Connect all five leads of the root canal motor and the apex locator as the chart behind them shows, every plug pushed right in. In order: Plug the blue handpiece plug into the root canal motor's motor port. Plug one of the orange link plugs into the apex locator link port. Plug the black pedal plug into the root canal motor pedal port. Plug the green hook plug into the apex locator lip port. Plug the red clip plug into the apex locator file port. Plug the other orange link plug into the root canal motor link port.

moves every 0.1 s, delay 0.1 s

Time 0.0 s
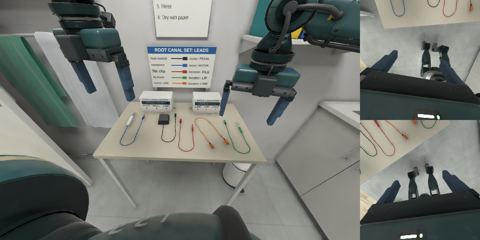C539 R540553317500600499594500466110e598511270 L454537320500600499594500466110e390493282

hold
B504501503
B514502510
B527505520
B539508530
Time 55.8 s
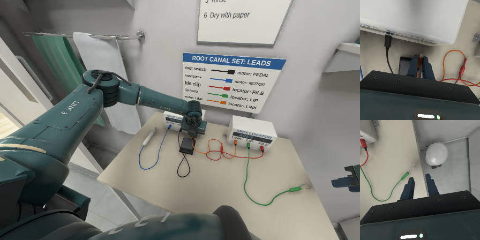C539 R623601293511595529594500466029e628541202 L516619363511595529594499467012e442538333

hold
L508500497
L517500494
L523502492
L523505492
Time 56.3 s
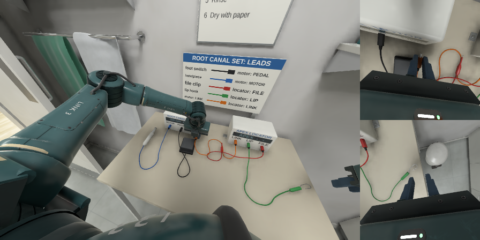C539 R623601293511595529594500466029e628541202 L522620361511595529594499467012e447539333

L515512495
L507518498
L502517499500501500500
L500511500500501500511
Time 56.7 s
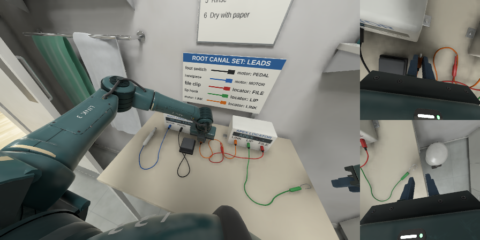C539 R623601293511595529594500466029e628541202 L526625360511595528594499467012e452542333

L500505500500500500500
L500501500
hold
hold
hold
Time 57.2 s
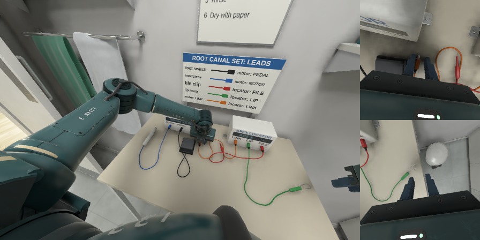C539 R623601293511595529594500466029e628541202 L526627360511595528594499467023e453544333

L497500498500500500497
L495499495499500500500
L495500493
L496500493
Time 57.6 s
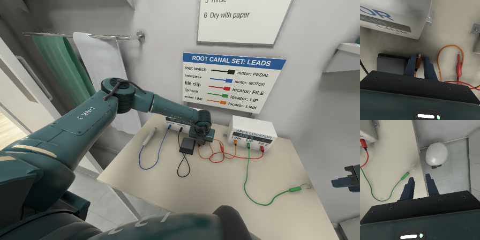C539 R623601293511595529594500466029e628541202 L524627358511595528594499467020e451543333

L498500495
hold
hold
L500501498
L499502497500499500479
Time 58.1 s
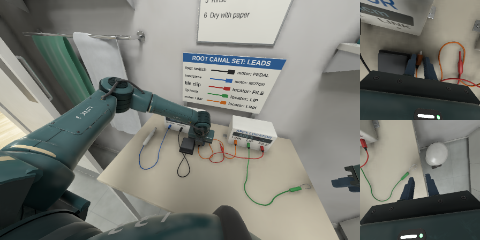C539 R623601293511595529594500466029e628541202 L524627357511595528594499467020e450543333

hold
hold
hold
hold
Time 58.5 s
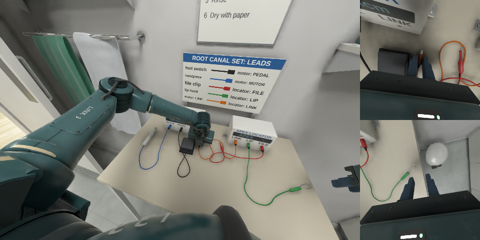C539 R623601293511595529594500466029e628541202 L524627356511595528595499468013e450543333

hold
L500491499
L499481500
L493476505
L486479509
